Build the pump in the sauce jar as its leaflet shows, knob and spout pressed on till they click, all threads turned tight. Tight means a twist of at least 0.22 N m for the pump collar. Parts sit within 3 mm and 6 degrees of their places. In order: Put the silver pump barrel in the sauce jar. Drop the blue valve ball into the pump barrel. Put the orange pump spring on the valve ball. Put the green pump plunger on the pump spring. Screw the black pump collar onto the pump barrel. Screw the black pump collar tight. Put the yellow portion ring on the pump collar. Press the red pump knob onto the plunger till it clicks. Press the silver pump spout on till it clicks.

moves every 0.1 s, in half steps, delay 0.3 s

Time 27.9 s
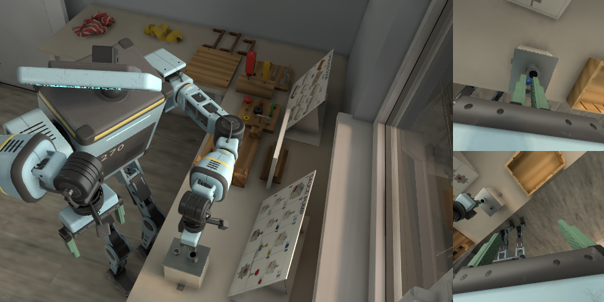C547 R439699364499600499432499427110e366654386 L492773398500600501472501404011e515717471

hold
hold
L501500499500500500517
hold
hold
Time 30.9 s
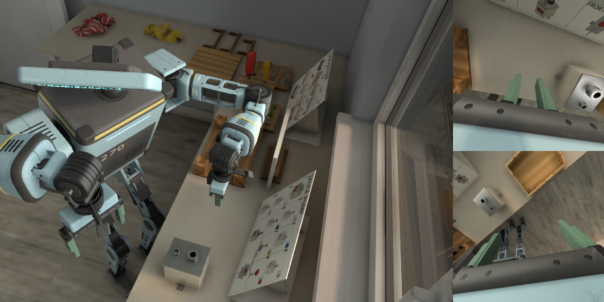C547 R439699364499600499432499427110e366654386 L516769454500600499472499404028e544715526

L545510623
L542510623
L541510621
L539512623
L539510623
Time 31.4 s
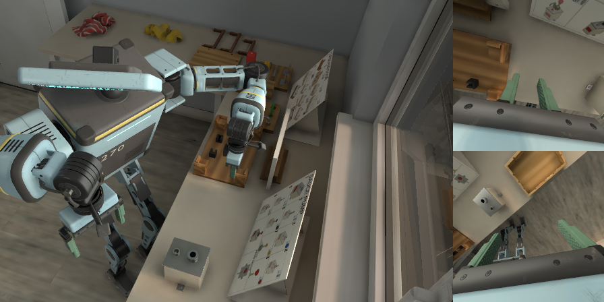C547 R439699364499600499432499427110e366654386 L529771488500600500472500404035e540716564

L539510623
L538510621
L536510623e413492585
L536508623
L536510623
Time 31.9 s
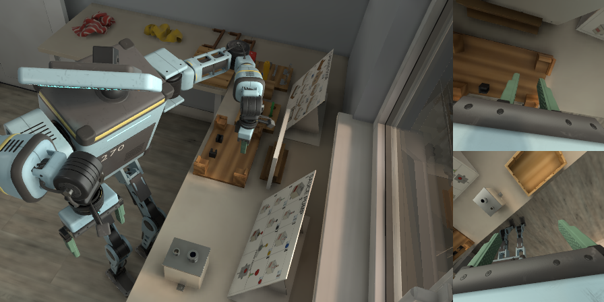C547 R439699364499600499432499427110e366654386 L540774522500600500472500404035e519714596

L535512624
L535510624e431494537
L535512624e436498530
L534516622e449498521
L532516624e462500515
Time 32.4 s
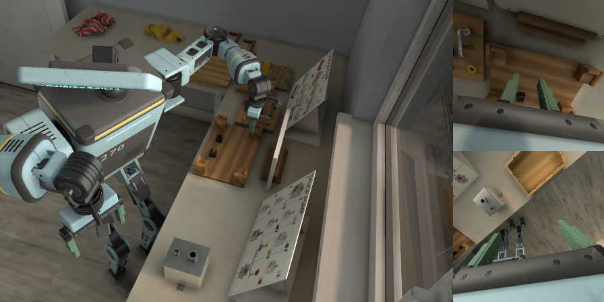C547 R439699364499600499432499427110e366653386 L550777556500600500472500404035e497712611

L532516624500500497500e470498511
L531524622e481502506
L530526621e496504501
L529526614e504504499
L526530602e517510495
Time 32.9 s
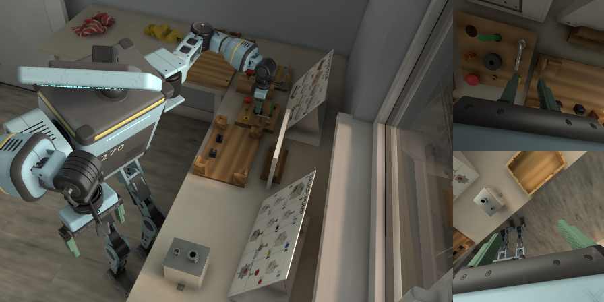C547 R439699364499600499432499427110e366654386 L558781587500600500472500404035e487712615

L522530582e519512494
L516530560e519514494
L510528539e519510494
L506522519
L502512506
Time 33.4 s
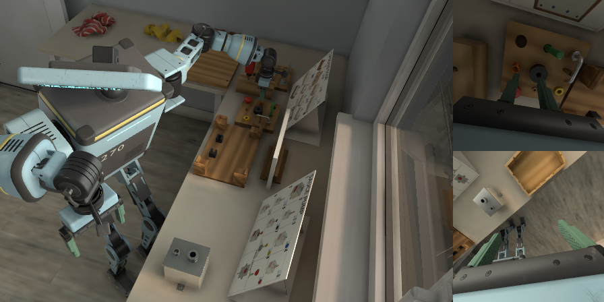C547 R439699364499600499432499427110e366654386 L564789615500600500472500404035e490715614

L501502501
hold
hold
L500510500
L499522501
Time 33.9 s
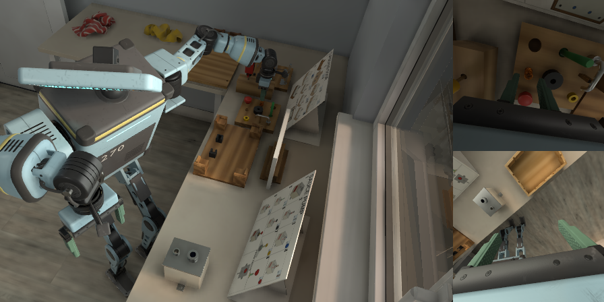C547 R439699364499600499432499427110e366654386 L566792619500600500472500404035e492715613

L500526500
L500524500
L500520500
L499514499
hold
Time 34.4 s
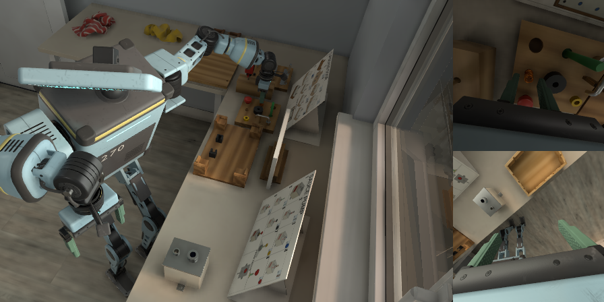C547 R439699364499600499432499427110e366654386 L565798619500600500472500404035e493716613

L500502500
L500500500500500500477
hold
L500500500
hold
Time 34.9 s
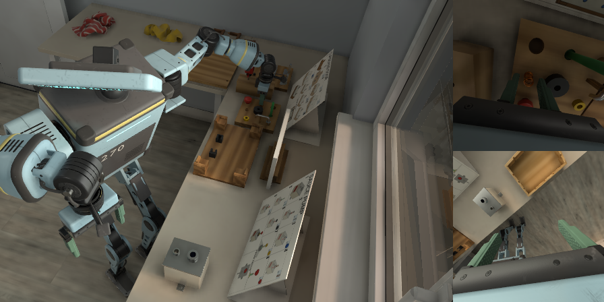C547 R439699364499600499432499427110e366654386 L565799619500600500472500404027e493717612

hold
L500500500500500500493
hold
L500500500500500500504
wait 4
L500478500
L499454496
L493434474
L486424445e472484511
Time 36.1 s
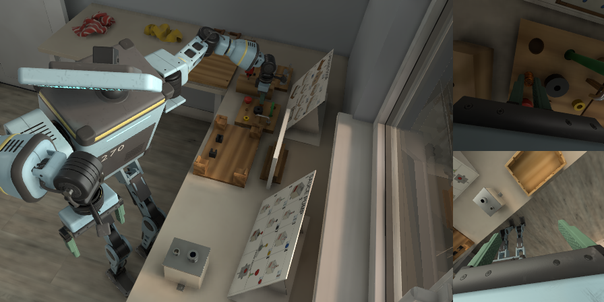C547 R439699364499600499432499427110e366654386 L565796619501600500472500404017e493716613

L481430415e471486510
L477440392e481488506
L472452381e491490502
L469460375e506492498
L468468373e514496495
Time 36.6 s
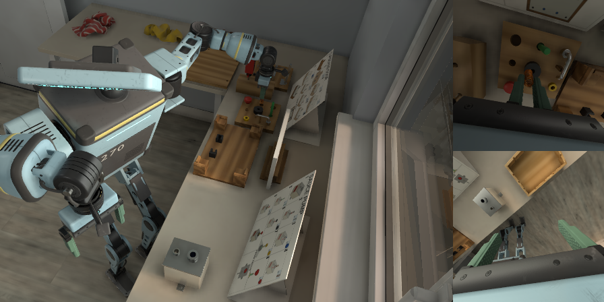C547 R439699364499600499432499427110e366654386 L561778598501600501472501404017e486712615

L467474372e530500489
L468480371e541502485
L467484369e552504480
L465488370e564506470
L465490370e575508461
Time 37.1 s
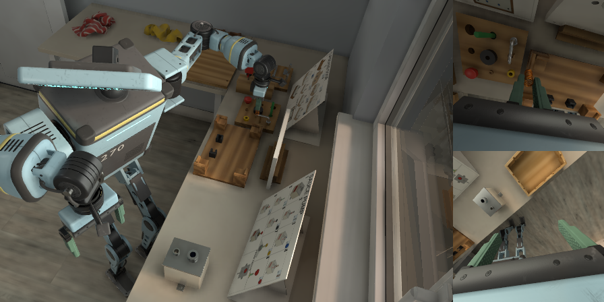C547 R439699364499600499432499427110e366654386 L552770563501600501472501404017e491710613

L464492372
L465488370499500501500
L462494373
L461494372
L461492372e593506399
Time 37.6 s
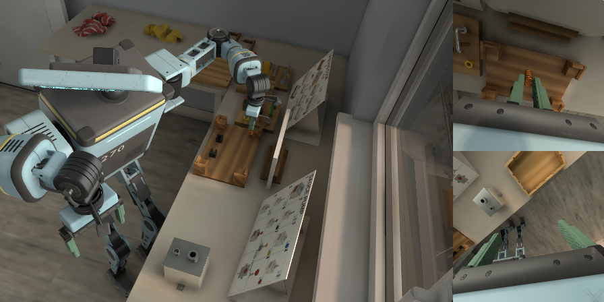C547 R439699364499600499432499427110e366654386 L542767527500600501472501404017e512713602

L460492373e583504389
L461492374e574504378
L458496374
L458490374
L455490374
